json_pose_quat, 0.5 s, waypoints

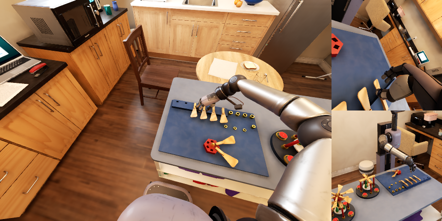R 531 -95 101, 8 3 -100, -34 94 0, 25, tips 13 20 105, 20 58 106, 5 58 106, -9 34 55. Base. Camera 123 15 606, 58 13 -81, 23 -97 0
{"arm": {"position": [0.531, -0.095, 0.101], "rotation": [0.043, -0.171, 0.984, 0.010], "gripper": 0.025, "thumb": [0.013, 0.020, 0.105], "index": [0.020, 0.058, 0.106], "middle": [0.005, 0.058, 0.106], "ring": [-0.009, 0.034, 0.055]}, "base": [0.000, 0.000, 0.000]}

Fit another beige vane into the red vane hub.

{"arm": {"position": [0.620, -0.056, 0.068], "rotation": [0.051, -0.003, 0.999, 0.000]}}
